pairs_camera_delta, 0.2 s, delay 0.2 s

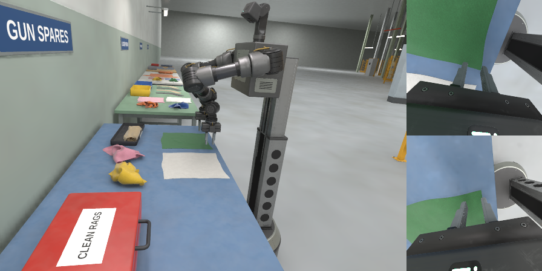R -5 -44 1748, -7 95 32, 99 2 17, 32. L 39 42 1501, -7 95 31, 99 2 16, 31. Base. Camera 1351, 7 -95 -32

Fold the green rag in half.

R: position x=-2 y=+23 z=+8 rotation rx=-0.1 ry=+0.0 rz=+0.1 | L: position x=-2 y=+23 z=+8 rotation rx=+0.1 ry=-0.1 rz=+0.1 | base forward=+0 left=+0 turn_left=+0.0
